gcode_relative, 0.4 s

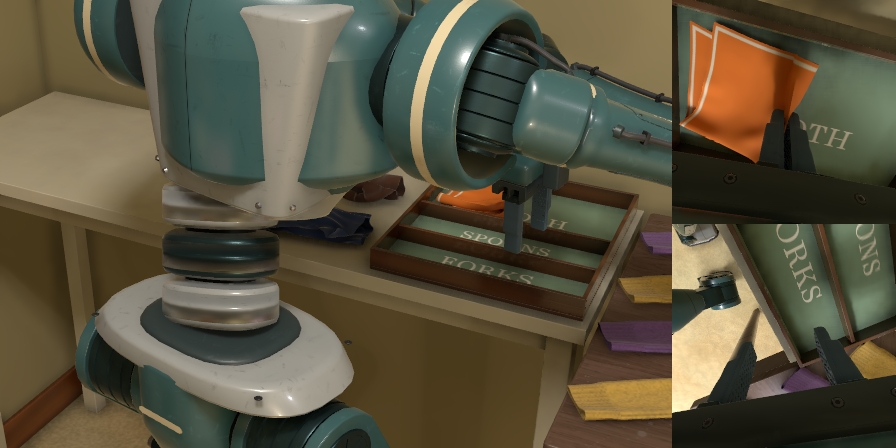R 332 -151 109, 5 -1 -100, 100 1 5, 60. L 566 -16 48, 4 8 -100, 22 -97 -7, 3. Base. Camera -727 -658 719, 70 54 -46, 61 -79 1

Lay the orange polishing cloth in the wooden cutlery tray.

T2 G91 G1 X2.0 Y-13.0 Z-10.9 A-0.9 B-0.3 C-0.1 S3.8
